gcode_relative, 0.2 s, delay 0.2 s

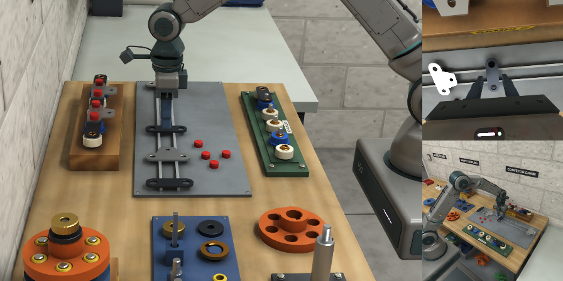R 597 -174 38, 0 0 -100, 1 -100 0, 43. Base. Camera 643 1259 698, -9 -89 -44, -100 8 5

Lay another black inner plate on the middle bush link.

G91 G1 X-0.4 Y0.2 Z-2.0
